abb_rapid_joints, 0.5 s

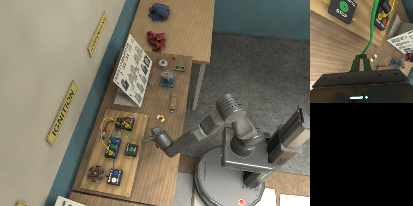R joints -28 37 88 -38 60 19, 595 75 115, 27 -45 -85, 43 -73 52, 10. Torso joints 411. Base. Camera 454 674 1420, 12 -53 -84, -98 -18 -3
MoveAbsJ [-28.2,37.1,88.0,-38.5,59.7,18.8], vmax, fine, tool0;
g_MoveTo 10.3;
Set_torso [411.4];
Set_base [0.0,0.0,0.0];

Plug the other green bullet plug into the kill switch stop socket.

MoveAbsJ [-24.7,37.1,83.2,-24.0,43.6,9.3], vmax, fine, tool0;
g_MoveTo 0.0;
Set_base [0.0,-0.2,0.0];
